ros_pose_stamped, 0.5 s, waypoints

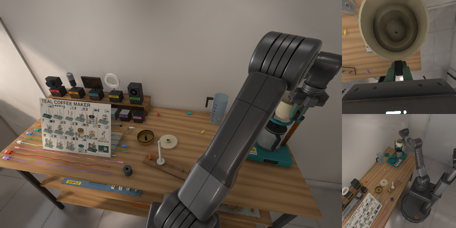R 519 -431 327, 0 0 -100, -10 -100 0, 16. Base. Camera -84 11 780, 76 12 -64, 15 -99 0
pose: {position: {x: 0.5186, y: -0.4314, z: 0.3271}, orientation: {x: 0.999, y: -0.049, z: 0.002, w: 0.000}}
gripper: {position: 0.0157}
base: {forward: 0.0000, left: 0.0000, turn_left: 0.000}

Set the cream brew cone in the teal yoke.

pose: {position: {x: 0.5289, y: -0.4318, z: 0.2849}, orientation: {x: 0.999, y: -0.050, z: 0.003, w: 0.000}}
gripper: {position: 0.0003}
base: {forward: 0.0000, left: -0.0001, turn_left: 0.000}
